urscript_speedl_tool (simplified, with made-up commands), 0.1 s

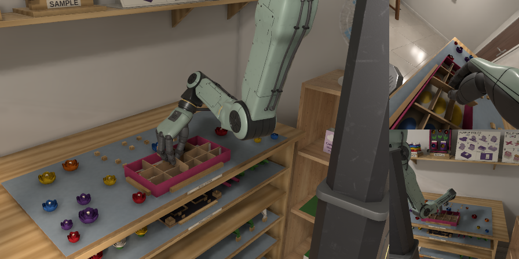R -72 587 1077, -6 100 -1, -72 -5 -69, 2, tips 20 44 149, 31 65 150, 8 65 149, -13 51 67. Base. Camera 1506, 0 41 91, 100 0 0

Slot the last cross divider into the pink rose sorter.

speedl(in_tool([-0.058, -0.001, -0.069, 0.08, 0.10, 0.01]), a=5)
rq_move(231)
set_thumb([-0.009, -0.033, 0.001])
set_index([-0.002, 0.033, 0.000])
set_middle([0.000, 0.034, 0.000])
set_ring([0.000, -0.006, 0.028])
set_base([0.000, 0.000, 0.00])
